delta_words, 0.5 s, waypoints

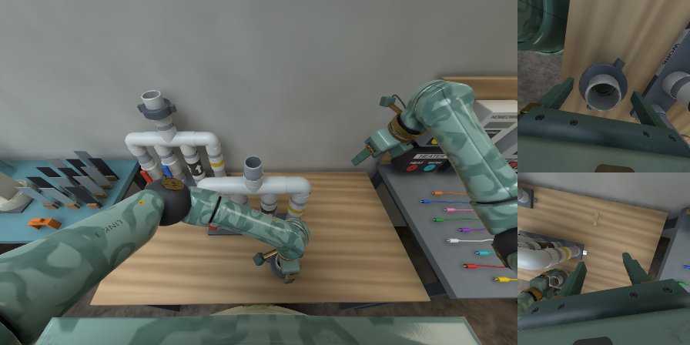R 316 386 382, -14 96 25, 90 2 43, 66. L 81 650 165, 1 100 0, -12 0 99, 104. Base. Head 0 50. Camera 1457, 0 77 64, 100 0 0

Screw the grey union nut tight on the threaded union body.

R right 0 ccw 1 L right 0 tipnear 1 ccw 64 B500500500
